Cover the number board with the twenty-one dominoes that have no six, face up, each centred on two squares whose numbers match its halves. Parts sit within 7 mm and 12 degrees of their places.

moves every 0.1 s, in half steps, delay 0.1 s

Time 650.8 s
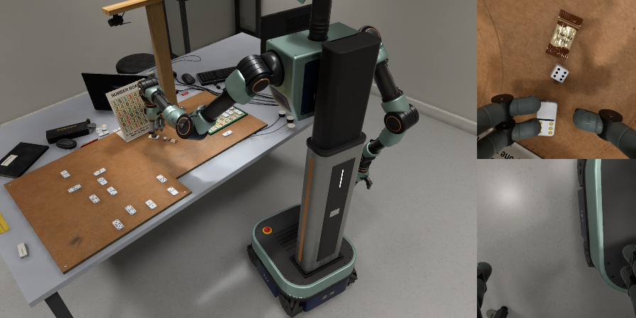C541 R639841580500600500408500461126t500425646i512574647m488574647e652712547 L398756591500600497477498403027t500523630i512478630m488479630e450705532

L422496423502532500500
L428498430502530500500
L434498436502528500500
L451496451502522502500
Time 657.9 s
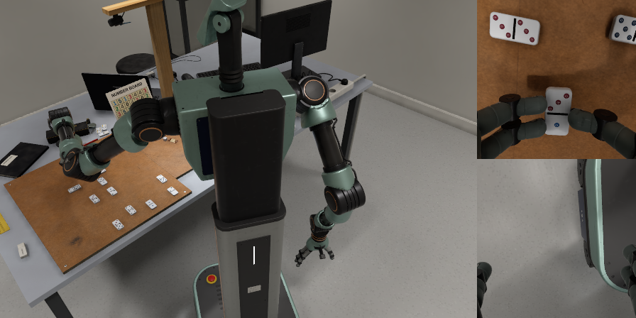C541 R571841481500600500401500485126t500425646i512574647m488574647e576712446 L333756545499600499440498420018t500519629i512484630m488484630e373702476

L596498542498474500500
L592496543498474500500
L593498546498474500500
L595498548498474500500
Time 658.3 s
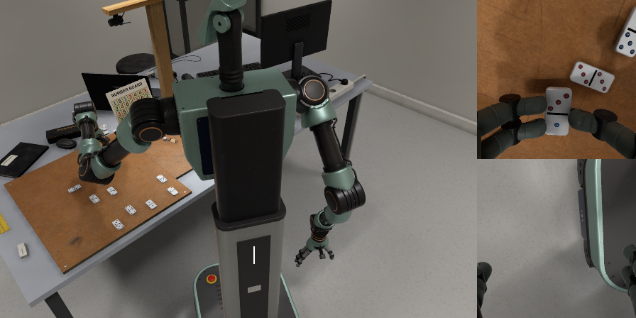C541 R571841481500600500401500485126t500425646i512574647m488574647e576712446 L354756554499600497457497410018t500519629i512484630m488484630e384711484

L589498547500474500500
L589498549500474500500
L589498551498474500500
L591498553498474500500
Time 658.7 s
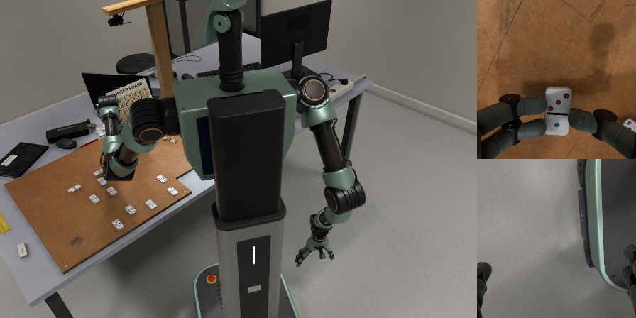C541 R572841481500600500401500485126t500425646i512574647m488574647e576712446 L373756565499600496476496403018t500519629i512484630m488484630e398717495

L589498555498474500500
L587498555498474500500
L583498555498474500500
L585498559500474500500
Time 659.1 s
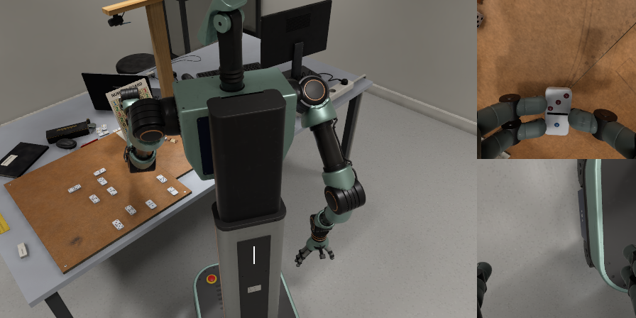C541 R572841481500600500401500485126t500425646i512574647m488574647e576712446 L392756577500600494495494400018t500519629i512484630m488484630e415717508

L583498559500474502500
L583498561498474500500
L579498561498474500500
L575498559500476500500
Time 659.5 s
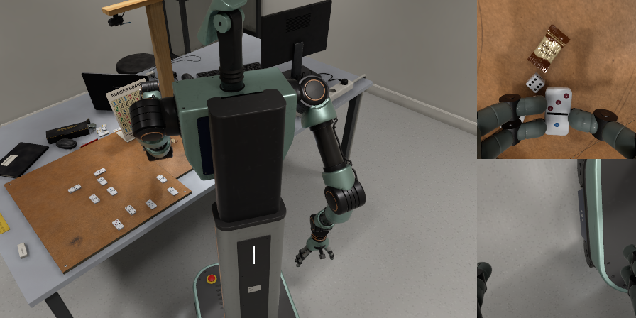C541 R572841481500600500401500485126t500425646i512574647m488574647e576712446 L410756591501600493515492401018t500519629i512484630m488484630e427711520

L567498554500478500500
L548498539500484500500
L533498526502490498500
L515498513502494498500
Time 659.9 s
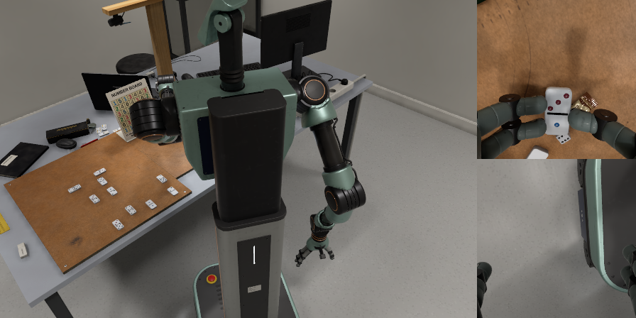C541 R572841481500600500401500485126t500425646i512574647m488574647e576712446 L423756601502600492529491405018t500519629i512484630m488484630e433703528

hold
hold
hold
hold
hold
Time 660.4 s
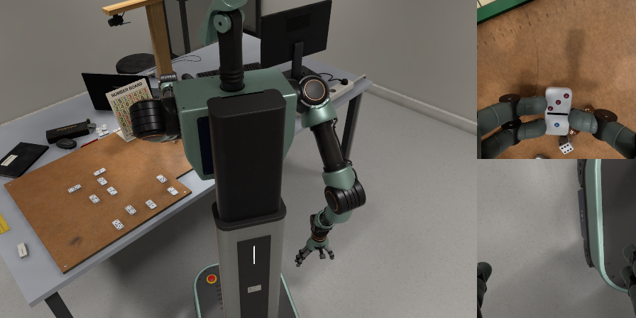C541 R572841481500600500401500485126t500425646i512574647m488574647e576712446 L425756603503600492531492405018t500519629i512484630m488484630e433703528

L498498496
hold
L498498498
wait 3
B501498501
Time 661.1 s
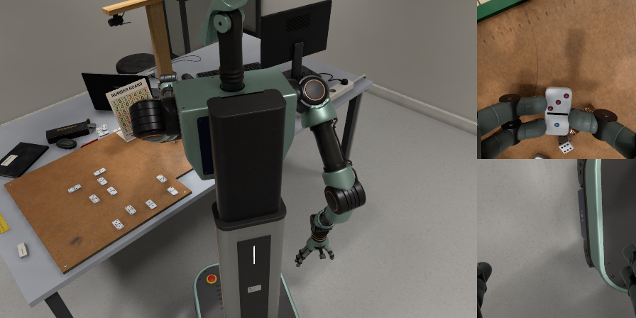C541 R572841481500600500401500485126t500425646i512574647m488574647e576712446 L424756602503600492531492405018t500519629i512484630m488484630e433703528

B503493504
B507485508
Lt500497499i500503498m500502500 B511477513
B515469518
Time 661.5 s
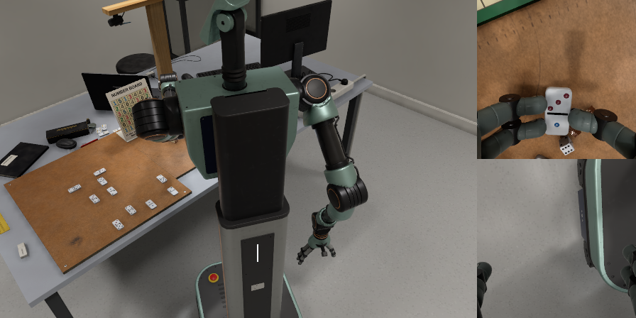C541 R576841487500600500401500483126t500425646i512574647m488574647e581712452 L425756604504600493533492406018t500519629i512484630m488484631e436703531

B518463521
B521456525
B524452527
B527446531
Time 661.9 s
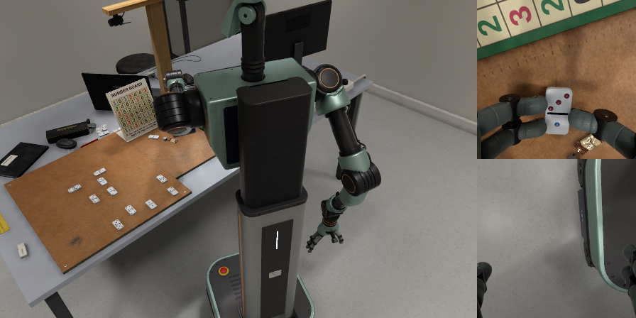C541 R590841505500600500403500476126t500425646i512574647m488574647e597712471 L431756612504600493540492409018t500519630i512484630m488484631e447703539

B529442533
B529441534
B531439535
B531438536
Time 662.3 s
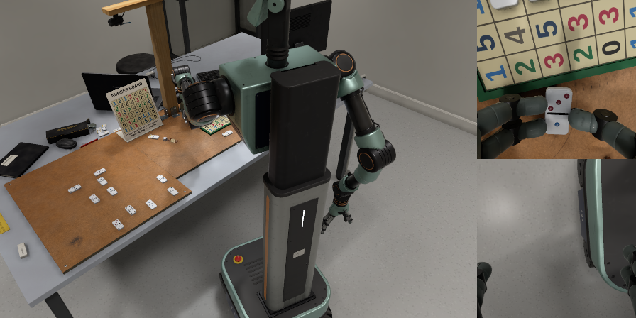C541 R607841534500600500406500466126t500425646i512574647m488574647e618712501 L438756624504600493549492413018t500519630i512484630m488484631e461703553

B531438536
B530439536
B530440534
B529442533
